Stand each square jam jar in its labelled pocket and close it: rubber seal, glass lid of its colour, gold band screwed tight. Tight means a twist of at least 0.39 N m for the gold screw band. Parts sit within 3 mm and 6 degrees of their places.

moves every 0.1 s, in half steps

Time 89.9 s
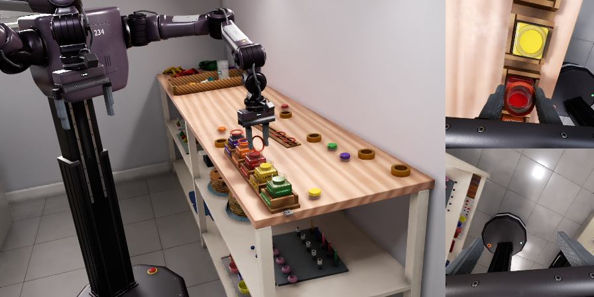C521 R410568503500600500430500429110e336486509 L516626580500600500406500465044e493531646

L492514520
L489518526
L489516526
L490512524
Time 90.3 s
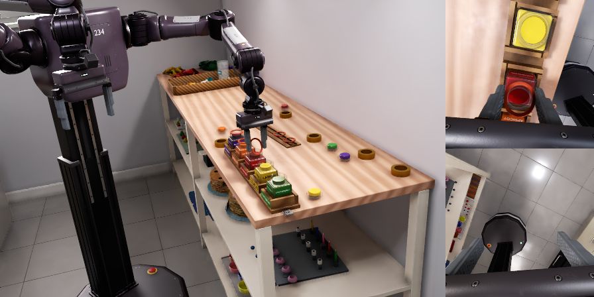C521 R410568503500600500430500429110e336486509 L514629584500600500406500465044e493533650

L492510520
L492508514
L494506511
L496502507
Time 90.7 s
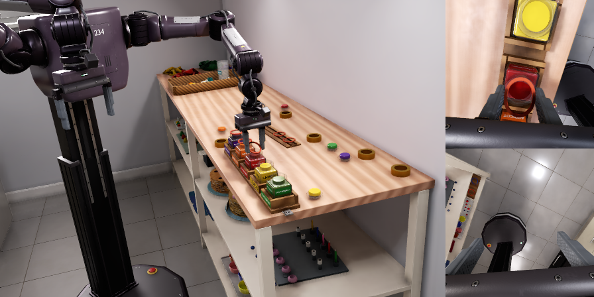C521 R410568503500600500430500429110e336486509 L513631588500600500406500465044e493533653

hold
hold
hold
L497500500500500500518
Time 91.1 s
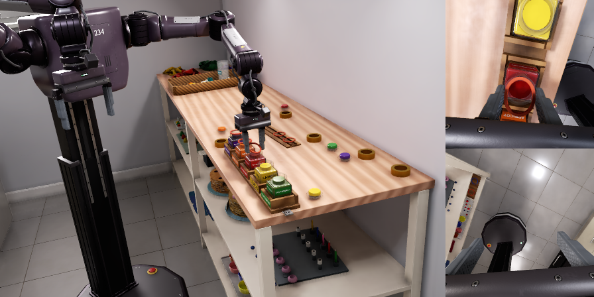C521 R410568503500600500430500429110e336486509 L513632588500600500406500465044e493534654

hold
hold
hold
hold
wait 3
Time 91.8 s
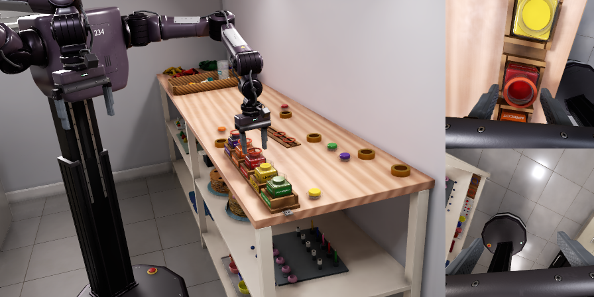C521 R410568503500600500430500429110e336486509 L513632588500600500406500465062e493534653

L496486501
L499472504500500500503
L506452523
L513442544e499466538
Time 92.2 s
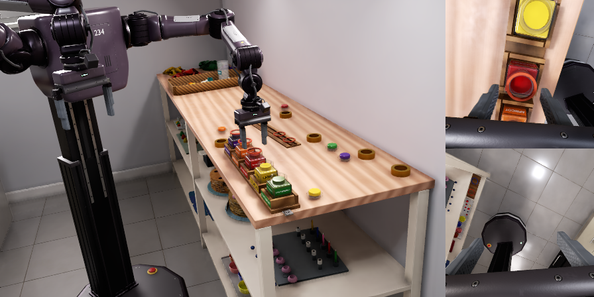C521 R410568502500600500430500429110e336486509 L514626590500600500406500465062e493531657

L522462572e493466552
L529490593e489484565
L532514601
L532524601
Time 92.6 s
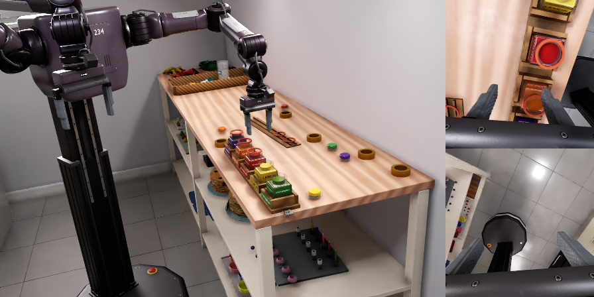C521 R410568503500600500430500429110e336486509 L520623608500600500406500465065e490527671

L532526601
L532524599
L531526597
L531526597
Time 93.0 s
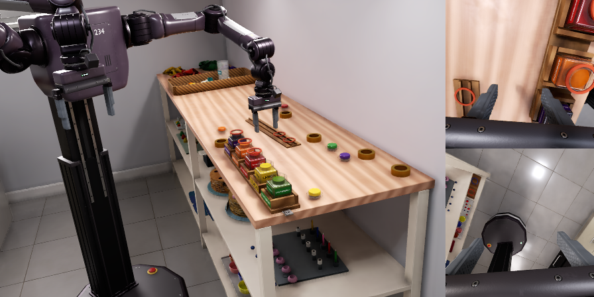C521 R411568503500600500430500429110e336486509 L527629630499600500406499465065e486530684

L531524597
L529524599
L532524599
L532526599
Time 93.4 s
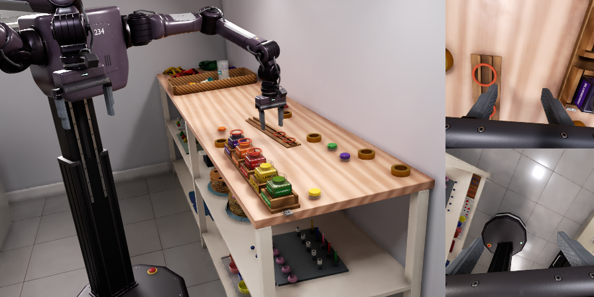C521 R410568503500600500430500429110e336486509 L535635652499600500406499465065e481531691

L531528597
L529530593
L525536580
L520538562
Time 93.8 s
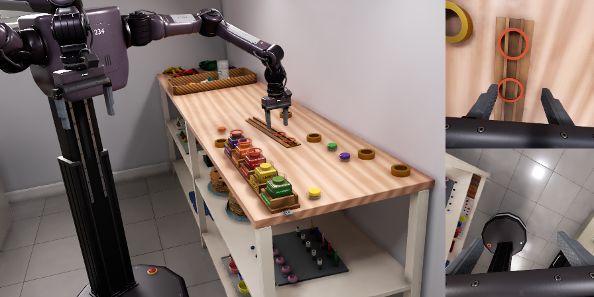C521 R410568503500600500430500429110e336486509 L542642672499600500406499465065e481533691

L509522534
L500504508
hold
hold
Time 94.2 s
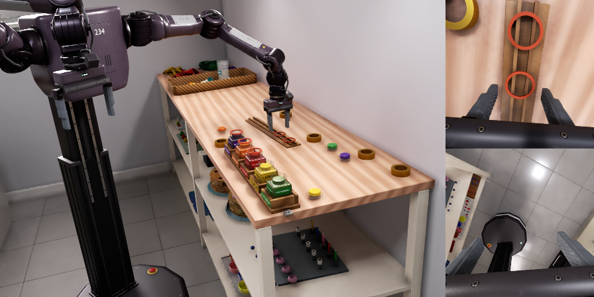C521 R411568503500600500430500429110e336486509 L543646677499600500406500465065e482535690

hold
hold
L497512500
L497526500
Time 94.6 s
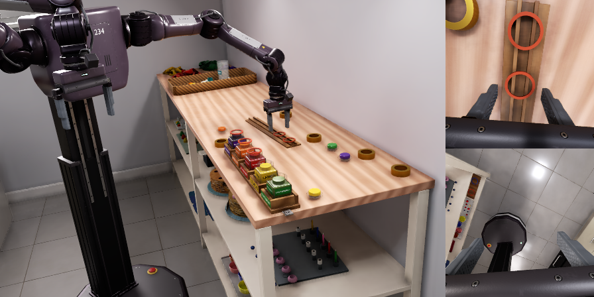C521 R410568503500600500430500429110e337486509 L543647677500600500406500465065e482535690

L497532497
L497528497500502500474
L497518500
L496506501
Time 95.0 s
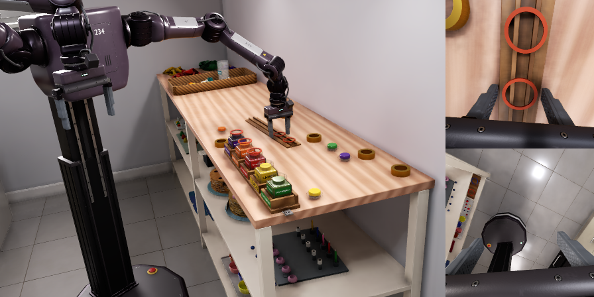C521 R411568503500600500430500429110e336486509 L544653677499600500406499466065e484538686

hold
hold
hold
hold
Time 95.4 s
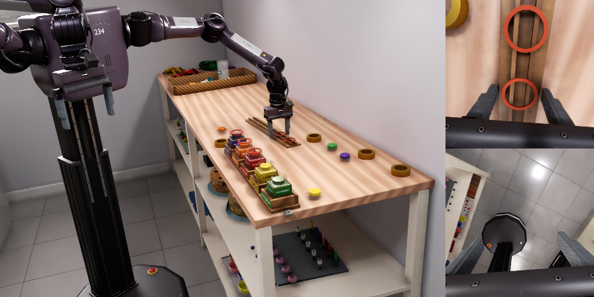C521 R410568503500600500430500429110e336486509 L543653677499600500406500466062e484538686

hold
hold
L497498500
hold
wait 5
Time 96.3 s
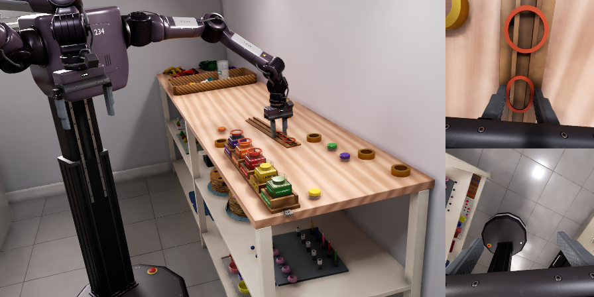C521 R410568503500600500430500429110e336486509 L543654677499600500406500466039e484538686

L494470486
L491444466
L484444439
L478454417e504482496
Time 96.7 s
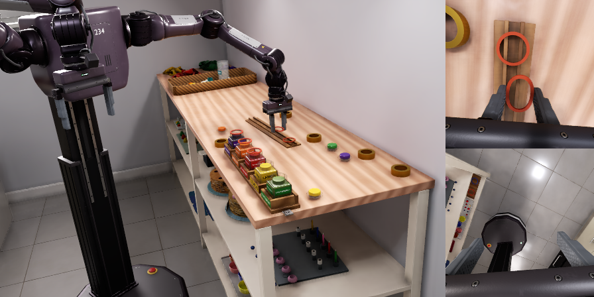C521 R410568503500600500430500429110e336486509 L541644667500600500406500466039e482534689

L475464406
L478470403
L478474403
L478474403
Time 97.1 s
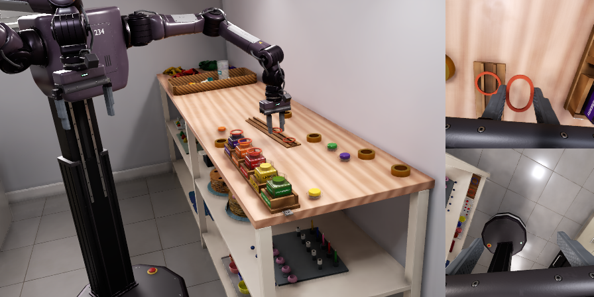C521 R411568503500600500430500429110e337486509 L537638645500600500406500466039e485532686

L475474403
L475474403e524494450
L476472401e522492443
L478472403e523494439
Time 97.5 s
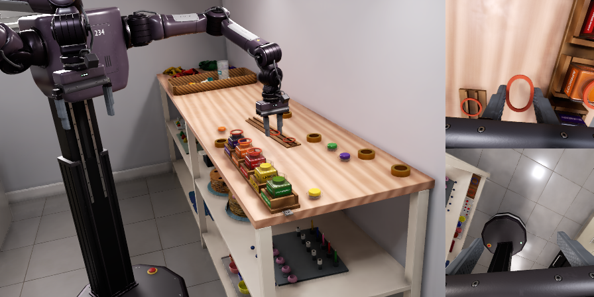C521 R410568503500600500430500429110e336486509 L532632623500600500406500466039e489531676

L476474404e518494436
L475474403e519496432
L476474404e516496426
L478472403e512498422
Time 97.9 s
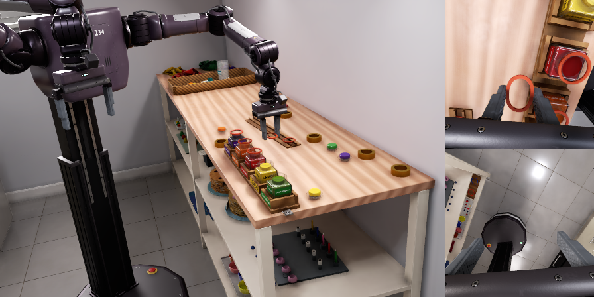C521 R411568503500600500430500429110e336486509 L528627602500600500406500466039e492530663

L476472401e510496418
L475474403500500500503e505496415
L475474403e499486409
L476480404e492484402
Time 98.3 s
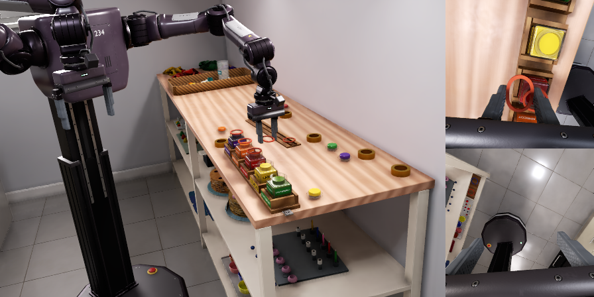C521 R411568503500600500430500429110e336486509 L523621580499600500406500466039e493528645

L479494404e486498400
L478514411e479516401
L484538437e478528420
L491554466
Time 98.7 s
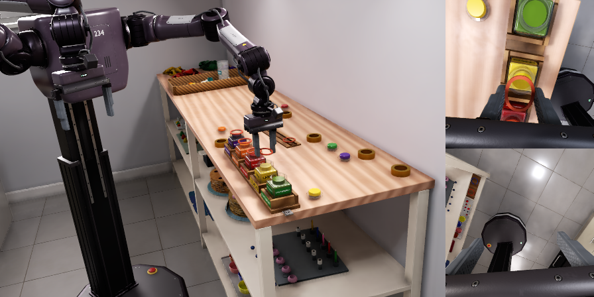C521 R410568502500600500430500429110e336486509 L520627562499600501406500466042e490530626

L496538490
L497512500
hold
hold
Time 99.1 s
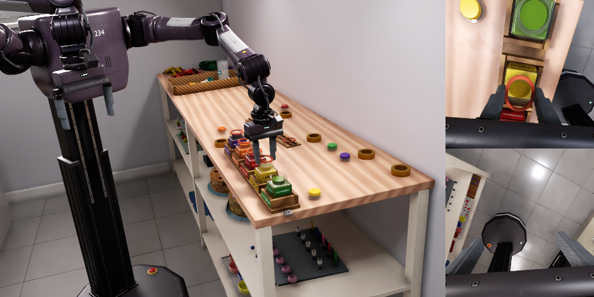C521 R410568503500600500430500429110e336486509 L519631562500600500406500466042e489533624

hold
hold
L499500504
L496502507
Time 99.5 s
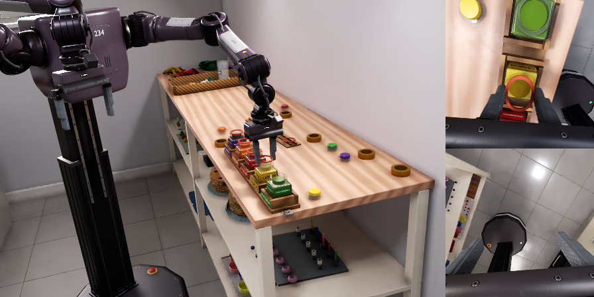C521 R410568502500600500430500429110e336486509 L520631562500600500406500466042e489533624

L496504507
L499504504499498499520
hold
L497500503500500500500
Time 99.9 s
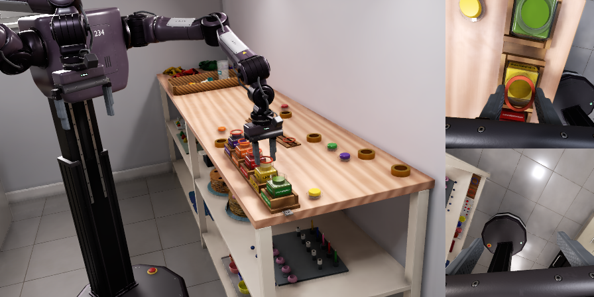C521 R410568503500600500430500429110e336486509 L519632562500600500406500465050e489533625

hold
hold
hold
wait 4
L499498504
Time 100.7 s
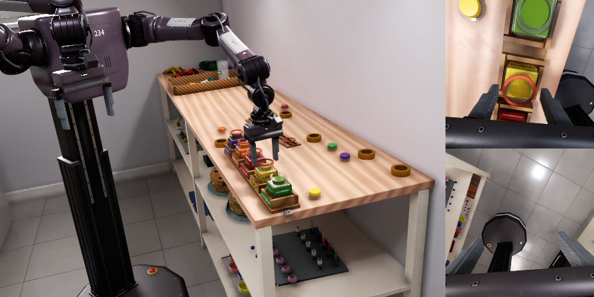C521 R410568502500600500430500429110e336486509 L519632562500600500406500465062e489533624

hold
hold
hold
L497488503
L499474507500500500503
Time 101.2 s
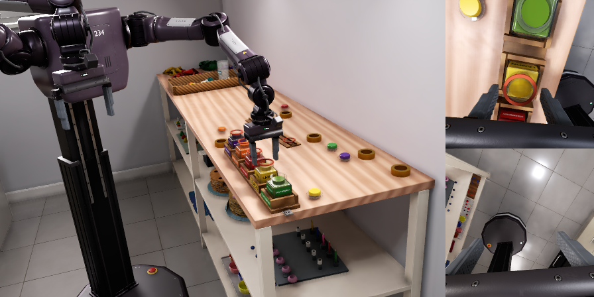C521 R410568502500600500430500429110e336486509 L519631563500600500406500465062e489533625

L506458525
L513452549
L522470575
L528492592
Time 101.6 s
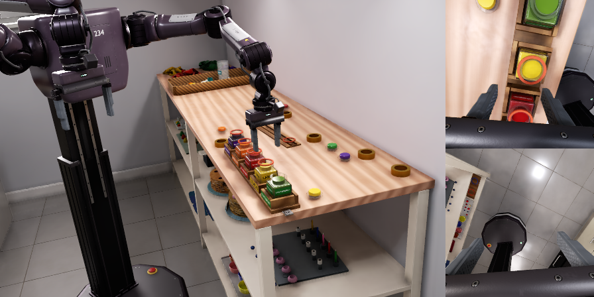C521 R410568502500600500430500429110e336486509 L523623572500600500406500465065e492528636

L531508597
L531516597e508498564
L528518597
L528516594
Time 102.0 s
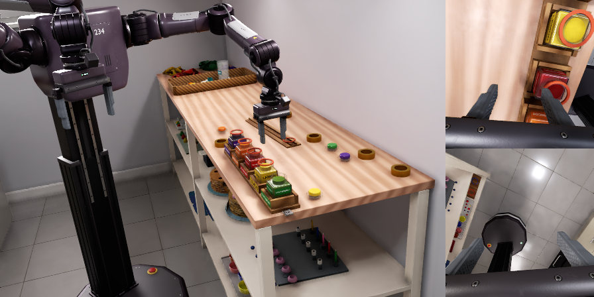C521 R411568503500600500430500429110e336486509 L530626593500600500406500465065e493528652

L526518596
L529516596
L529516596
L529516596
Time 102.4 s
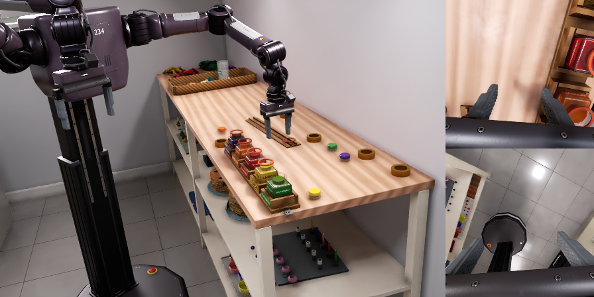C521 R410568503500600500430500429110e336486509 L537630615500600500406500465065e492529666

L528516594
L529516593e489502528
L528516594e493502524
L529516593e493506518
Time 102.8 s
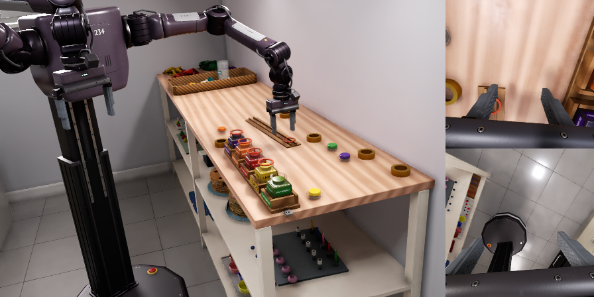C521 R410568503500600500430500429110e336486509 L544634636500600500406500465065e490530674

L526522593
L525530586
L519542569
L513546547
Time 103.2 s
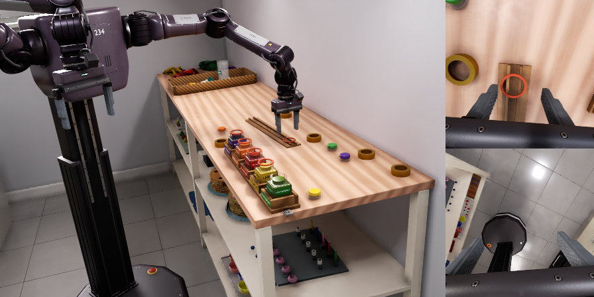C521 R410568503500600500430500429110e336486509 L550642654499600500406499465065e489534676

L506530523
hold
L496496499
hold
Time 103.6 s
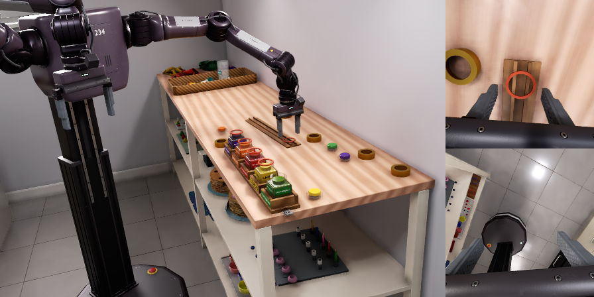C521 R411568503500600500430500429110e336486509 L551646657500600500406500466065e489536675

hold
hold
hold
L497498497
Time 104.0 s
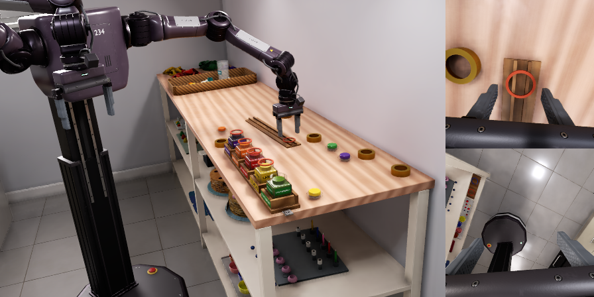C521 R411568503500600500430500429110e336486509 L551646657500600500406500465065e489536675

hold
hold
hold
L496512499
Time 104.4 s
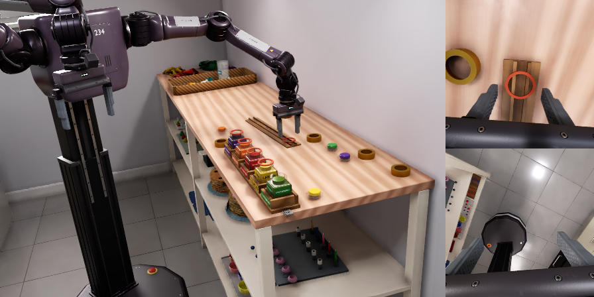C521 R410568503500600500430500429110e336486509 L551646657500600500406500465065e489536675

L494528497
L494532497
L496524499500500500474
L497514500
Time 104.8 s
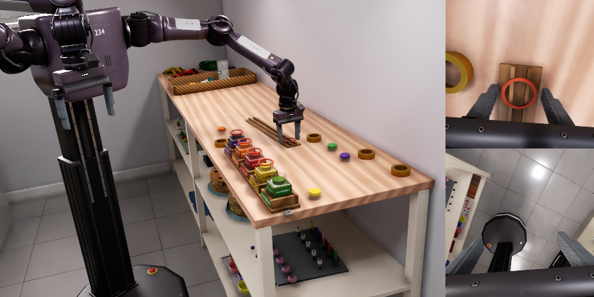C521 R411568503500600500430500429110e336486509 L551653656499600500406499465065e490539672

hold
L497500500
L497498500
hold
hold
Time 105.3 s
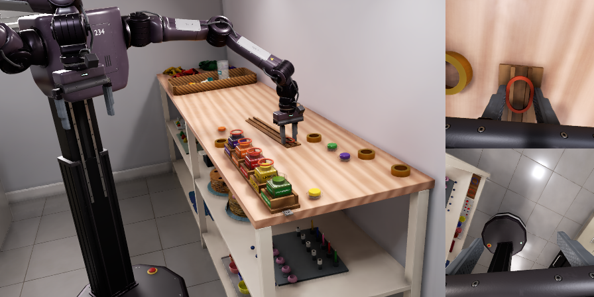C521 R410568503500600500430500429110e336486509 L551653656499600500406499465039e490540671

hold
L496468501
L496436501
L497414500
